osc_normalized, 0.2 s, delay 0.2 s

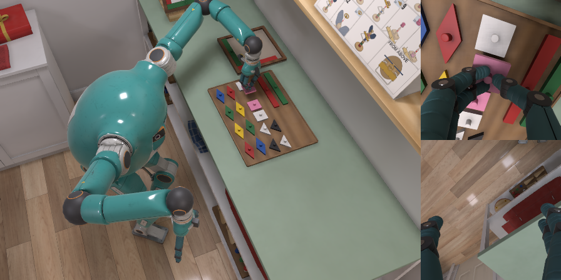R 407 -452 247, 0 0 -100, 0 100 0, 126, tips 0 -75 146, 12 74 147, -12 74 147. L 442 362 64, 0 0 -100, 63 78 0, 2, tips 0 10 146, 12 -9 147, -12 -9 147. Base. Camera 620 -884 1443, -16 54 -82, 96 26 -1

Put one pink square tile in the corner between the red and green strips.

[0.000, 0.000, 0.000, 0.000, 0.000, 0.000, -1.00, 0.000, 0.000, 0.000, 0.000, 0.000, 0.000, 0.000, 0.000, 0.000, -0.079, 0.269, 0.001, 0.000, 0.000, 0.000, 1.00, 0.000, 0.000, 0.000, 0.000, 0.000, 0.000, 0.000, 0.000, 0.000, 0.000, 0.000, 0.000]
